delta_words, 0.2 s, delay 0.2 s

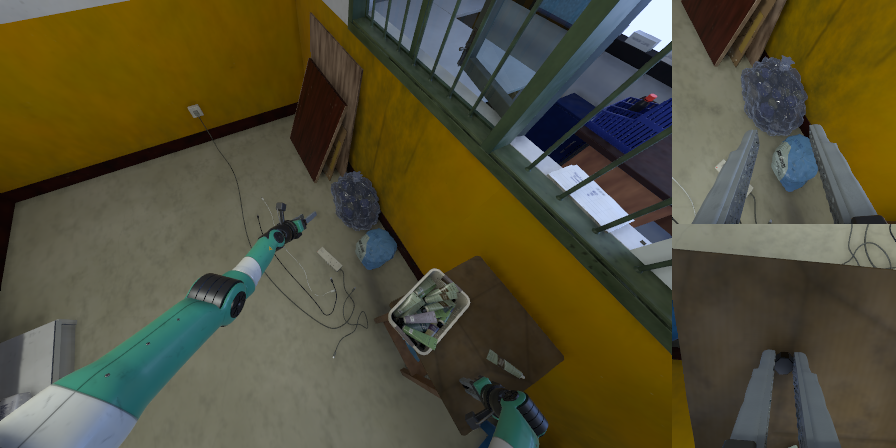R 406 847 -144, 4 100 3, -43 -1 90, 16. L -110 760 410, 32 64 70, 91 -42 -3, 46. Base. Camera 874, 0 90 44, 100 0 0

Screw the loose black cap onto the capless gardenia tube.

R right 40 up 33 away 51 tipaway 6 ccw 12 tipright 8 close 7 L left 4 up 15 away 3 tipnear 1 cw 14 tipleft 8 B500500500
